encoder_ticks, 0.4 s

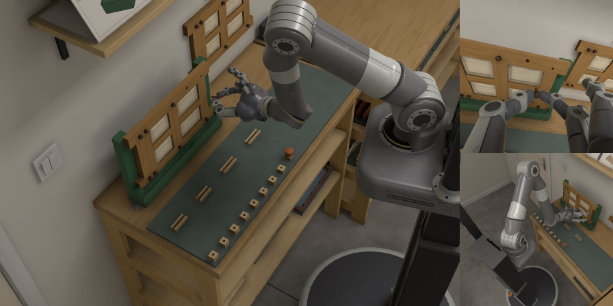R joints -20 48 -25 140 38 -84 125, 617 -113 251, 90 -29 -32, -25 -95 16, 7, tips 0 -16 175, 30 95 176, 0 15 177, -30 95 176. Torso joints 953. Base. Camera 113 1133 1505, 24 -62 -75, -95 -31 -5
1817,2589,1762,3644,2476,1090,3469,7,0,-16,175,30,95,176,0,15,177,-30,95,176,953,0,0,2048

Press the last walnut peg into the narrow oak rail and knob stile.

1868,2676,1751,3557,2564,957,3527,0,0,-7,172,30,95,176,0,-1,170,-30,95,176,953,0,0,2048
